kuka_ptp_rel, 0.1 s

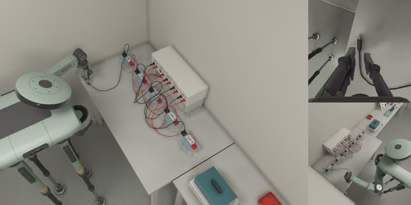R joints -120 98 80 108 79 97 83, 424 425 67, 0 0 -100, 95 30 0, 19. Torso joints 589. Base. Camera 164 -962 1669, 29 49 -82, 86 -52 0

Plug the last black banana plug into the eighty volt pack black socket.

PTP_REL {A1 -0.12, A2 -0.60, A3 0.55, A4 0.39, A5 0.72, A6 -0.36, A7 -0.14}
SET_torso({t1 -3.0})
